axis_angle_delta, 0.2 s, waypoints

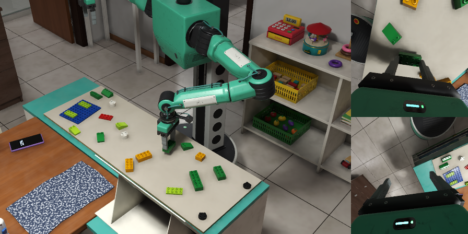R 403 -372 325, -1 0 -100, 0 100 0, 110. L 403 452 62, -1 0 -100, 85 53 0, 57. Base. Camera 1081 1679 1224, -40 -70 -59, -86 51 -1

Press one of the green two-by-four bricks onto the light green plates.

right position: 0.0 -0.1 0.0; rotation: -0.18 -0.98 -0.08 0.6
left position: 1.6 -3.2 2.0; rotation: 0.51 -0.36 -0.78 0.1; gripper: 4.7
base: 0.0 -0.1 0.0
